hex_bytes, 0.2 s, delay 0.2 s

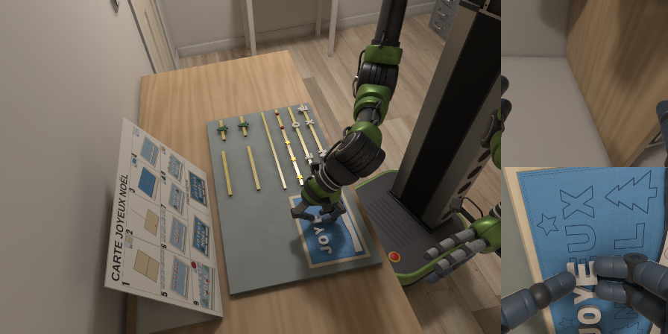R 98 749 457, -3 100 0, 99 3 17, 14, tips 0 -16 130, 12 16 131, -12 15 131. L 285 633 265, -85 34 -40, 31 94 15, 126, tips 0 75 145, 12 -74 147, -12 -74 147. Base. Camera 776, -7 76 65, 100 9 0

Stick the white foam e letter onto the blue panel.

800800838800800800FFF800800800800800800800800800800800800800800800000800800800800800800800800800800800800
